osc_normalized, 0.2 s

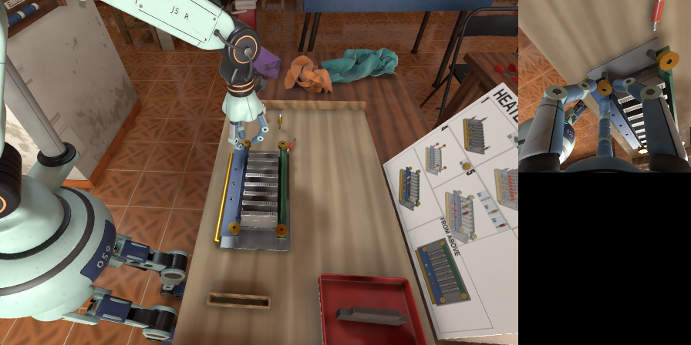R 411 247 98, 0 0 -100, 53 -85 0, 29, tips 0 -22 147, 20 11 146, -19 11 146. Base. Camera 488 -250 566, -6 63 -77, 100 5 -3

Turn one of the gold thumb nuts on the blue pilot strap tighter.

[0.000, 0.000, -0.026, 0.000, 0.000, 0.000, 0.59, 0.000, 0.000, 0.000, 0.000, 0.000, 0.000, 0.000, 0.000, 0.000, 0.000, 0.000, 0.000]
